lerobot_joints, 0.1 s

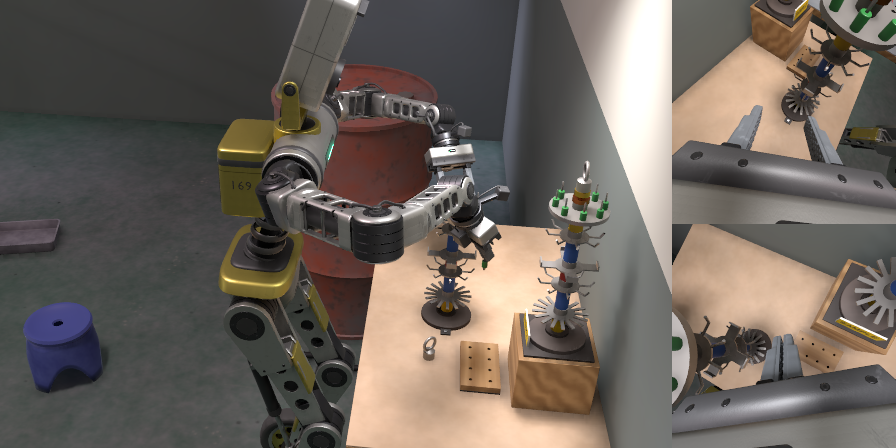R joints 108 48 -107 117 -98 55 34, 466 -111 257, 39 31 -87, 63 -78 0, 2. L joints 40 68 -39 125 -85 58 -23, 405 158 247, 28 -67 -68, -92 -39 0, 56. Torso joints 426. Base. Camera 339 -1601 1205, -11 85 -52, 99 14 1
{"right_j1.pos": 108.0, "right_j2.pos": 47.8, "right_j3.pos": -107.5, "right_j4.pos": 117.3, "right_j5.pos": -97.6, "right_j6.pos": 55.4, "right_j7.pos": 34.1, "right_grip.pos": 2, "left_j1.pos": 40.1, "left_j2.pos": 68.0, "left_j3.pos": -39.2, "left_j4.pos": 124.7, "left_j5.pos": -85.5, "left_j6.pos": 57.8, "left_j7.pos": -22.7, "left_grip.pos": 51, "t1.pos": 425.6, "forward.pos": 0.0, "left.pos": 0.0, "turn_left.pos": 0.0}

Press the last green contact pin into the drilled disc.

{"right_j1.pos": 113.7, "right_j2.pos": 47.2, "right_j3.pos": -103.7, "right_j4.pos": 117.7, "right_j5.pos": -90.1, "right_j6.pos": 60.5, "right_j7.pos": 33.1, "right_grip.pos": 0, "left_j1.pos": 40.2, "left_j2.pos": 68.0, "left_j3.pos": -39.1, "left_j4.pos": 124.8, "left_j5.pos": -85.4, "left_j6.pos": 57.9, "left_j7.pos": -22.6, "left_grip.pos": 51, "t1.pos": 425.4, "forward.pos": 0.1, "left.pos": 0.1, "turn_left.pos": 0.0}
